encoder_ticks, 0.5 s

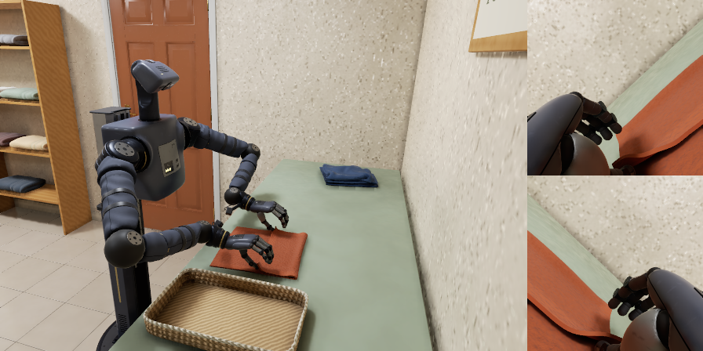R joints 53 50 -96 122 -28 -69 94, 518 -139 40, 60 1 -80, 79 17 59, 40, tips 15 19 124, 21 74 125, 4 74 125, -13 74 121, -27 76 109. L joints 61 43 -107 122 -25 -81 99, 510 116 39, 60 2 -80, -79 14 -59, 40, tips 15 -19 124, 21 -74 125, 4 -74 125, -12 -75 122, -27 -77 109. Torso joints 665. Base. Camera 783 -1121 691, -25 91 -33, 96 27 2
2650,2613,953,3441,1735,1258,3118,40,15,19,124,21,74,125,4,74,125,-13,74,121,-27,76,109,2746,2534,830,3441,1769,1131,3177,40,15,-19,124,21,-74,125,4,-74,125,-12,-75,122,-27,-77,109,665,0,0,2048

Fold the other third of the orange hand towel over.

2660,2611,939,3439,1735,1255,3127,40,15,19,124,21,74,125,4,74,125,-13,74,121,-28,76,109,2748,2532,824,3440,1767,1130,3182,40,15,-19,125,21,-74,125,4,-75,125,-12,-75,122,-27,-77,109,696,0,0,2048
